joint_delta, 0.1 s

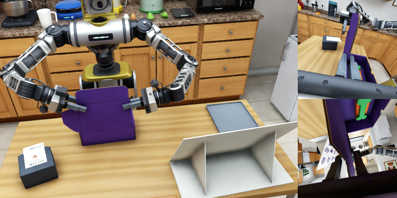R joints 68 39 -57 80 -58 70 -60, 523 -78 212, 0 88 -47, -100 0 0, 30. L joints 57 41 -53 77 -41 65 -78, 517 85 190, 0 -98 -17, -100 0 0, 6. Torso joints 388. Base. Camera 1408 75 840, -81 10 -57, 13 99 -3

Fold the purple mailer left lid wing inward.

R509528516493519535492500 L500500500500499498500494 B500500500
